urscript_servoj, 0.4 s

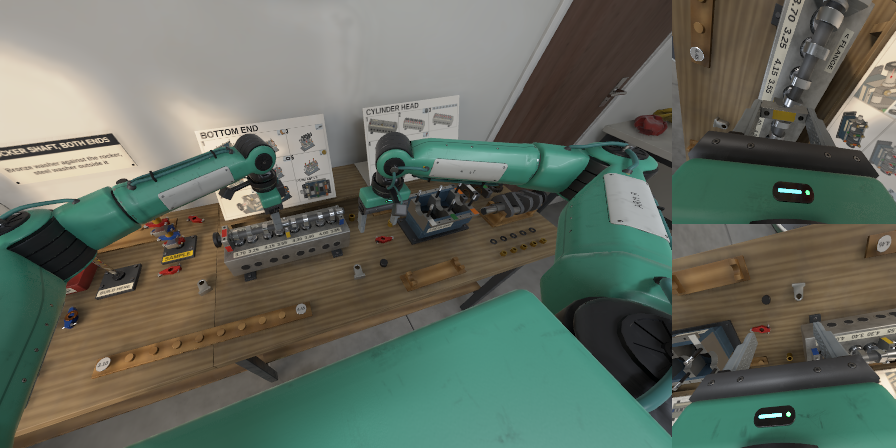R joints 84 61 -86 124 -94 90 -114, 469 -266 1018, 0 1 -100, 4 100 1, 84. L joints 82 15 -86 85 82 -92 -12, 609 -3 993, 0 0 -100, 99 15 0, 63. Torso joints 690. Base. Camera 130 -28 1478, 62 -22 -76, -33 -94 0
servoj([1.4604, 1.0601, -1.5044, 2.1729, -1.6331, 1.5672, -1.9952]) # right
rq_move(61) # right
servoj([1.4289, 0.2697, -1.4940, 1.4920, 1.4274, -1.6006, -0.2079]) # left
rq_move(108) # left
set_torso([0.690])
set_base([0.000, 0.000, 0.0000])

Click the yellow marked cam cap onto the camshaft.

servoj([1.4600, 1.0589, -1.5049, 2.1737, -1.6339, 1.5670, -1.9911]) # right
servoj([1.4520, 0.1952, -1.5165, 1.3818, 1.4406, -1.5762, -0.4103]) # left
rq_move(131) # left
set_base([0.000, 0.000, -0.0002])
